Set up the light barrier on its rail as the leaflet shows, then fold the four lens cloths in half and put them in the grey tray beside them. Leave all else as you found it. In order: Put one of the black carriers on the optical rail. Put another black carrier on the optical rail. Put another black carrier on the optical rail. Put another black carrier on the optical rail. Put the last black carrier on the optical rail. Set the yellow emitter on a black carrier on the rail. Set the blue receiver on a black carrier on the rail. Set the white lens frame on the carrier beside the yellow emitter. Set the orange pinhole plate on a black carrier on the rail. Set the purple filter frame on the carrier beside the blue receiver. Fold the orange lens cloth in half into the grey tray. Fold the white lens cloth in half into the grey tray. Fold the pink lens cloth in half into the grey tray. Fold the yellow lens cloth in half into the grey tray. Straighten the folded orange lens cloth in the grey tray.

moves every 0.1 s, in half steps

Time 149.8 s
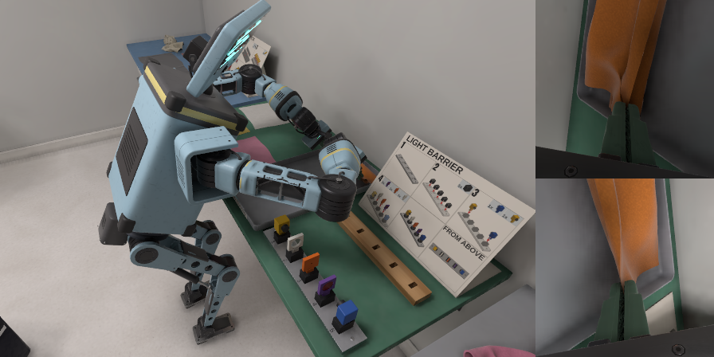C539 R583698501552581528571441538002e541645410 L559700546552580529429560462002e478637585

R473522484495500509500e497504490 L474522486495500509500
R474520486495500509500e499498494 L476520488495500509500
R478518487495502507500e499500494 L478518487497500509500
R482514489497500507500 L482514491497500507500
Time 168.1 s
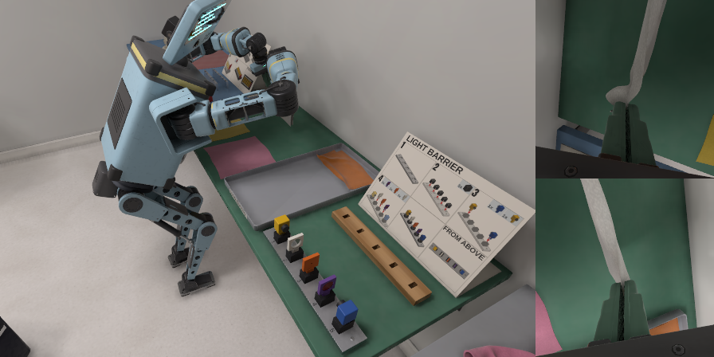C539 R521668594526596513585471544002e510624512 L497669639526596513414528457002e420628678

R526498447508498485500 L522498446508498485500
R526498445508500485500e504498433 L524498444508498485500
R526500443508500485500e501500427 L525498441507498483500
R525500441508498485500e498506423 L525500441509500482500
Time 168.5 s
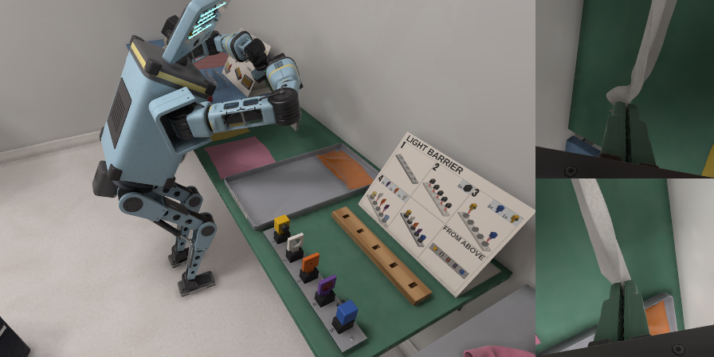C539 R526667581537591519581459542002e511624496 L502669626537591519419541458002e427626672

R527502439507498483500e494506422 L525500441509500482500
R529500439509500482500e490510425 L529498439509500482500
R529498437509500482500e488518419 L528498435509498482500
R529498437509498482500e482516422 L529498437509498480500
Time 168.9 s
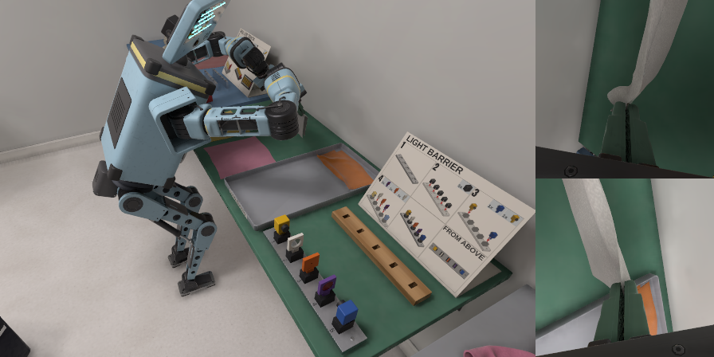C539 R533667568549584525574445539002e509627479 L508668613549584525426555461002e435625663

R526500443509498482500 L526498443509500482500
R521502452508500485500 L521500452508500485500
R515498467504500489500 L515498467506500489500
R509500480503500493500 L509500480503500493500
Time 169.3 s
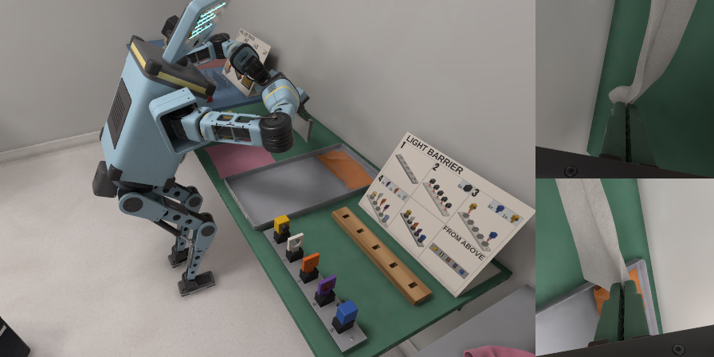C539 R537667558556577530568436537002e505630466 L512669603556577530432564464002e441625654

L505498491
R502500498
hold
hold
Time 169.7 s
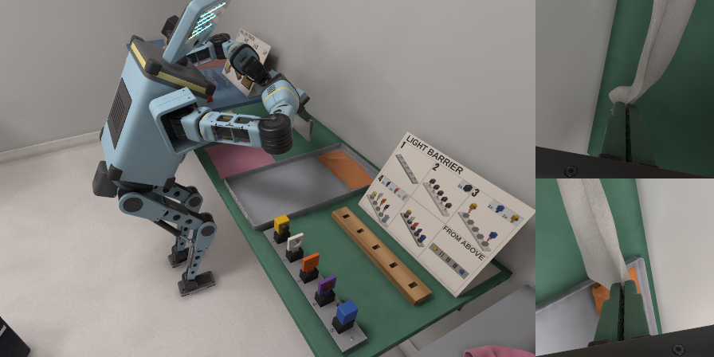C539 R537667558557577530568436536002e504630464 L513668603557577530432564464002e442625653

hold
hold
hold
hold
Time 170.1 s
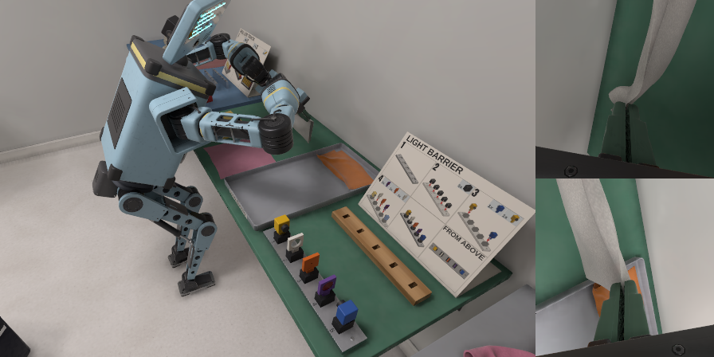C539 R537667558557577530568436536002e504630464 L513668603557577530432564464002e442625653

hold
hold
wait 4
B500499500
B500496500
